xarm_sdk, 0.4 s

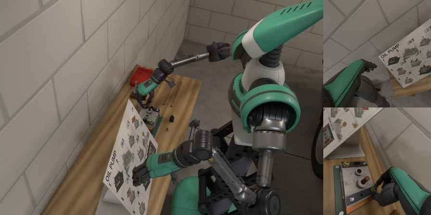R 472 -147 88, 0 1 -100, 84 54 1, 2, tips 15 33 123, 16 57 124, 6 43 72, -10 41 64, -21 39 58. L 373 466 342, 0 0 -100, -100 0 0, 96, tips 15 12 123, 21 -106 124, 4 -106 125, -13 -107 122, -28 -104 102. Base. Camera 390 1023 1132, 0 -74 -67, -99 -9 11
right.set_servo_cartesian([471.9, -146.8, 87.6, 179.7, -0.2, 123.0])
right.set_gripper_position(20)
right.move_thumb(15.2, 32.9, 123.3)
right.move_index(16.3, 56.8, 123.5)
right.move_middle(6.2, 43.5, 71.9)
right.move_ring(-10.1, 40.5, 63.7)
right.move_little(-21.1, 39.1, 57.8)
left.set_servo_cartesian([372.5, 465.7, 342.0, -179.9, 0.0, -90.0])
left.set_gripper_position(850)
left.move_thumb(15.0, 12.0, 123.1)
left.move_index(21.1, -105.6, 124.2)
left.move_middle(4.0, -106.2, 125.3)
left.move_ring(-12.6, -106.9, 121.5)
left.move_little(-28.1, -104.4, 102.2)
base.move(0.0, 0.0, 0.0)

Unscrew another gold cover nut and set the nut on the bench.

right.set_servo_cartesian([472.6, -145.6, 86.2, 180.0, 0.0, 148.7])
right.set_gripper_position(0)
right.move_thumb(17.2, 49.8, 117.7)
right.move_index(18.8, 42.7, 117.9)
right.move_middle(6.3, 43.4, 67.5)
right.move_ring(-10.0, 40.3, 59.2)
right.move_little(-20.4, 39.1, 54.3)
left.set_servo_cartesian([373.0, 465.5, 341.9, -179.9, 0.0, -90.0])
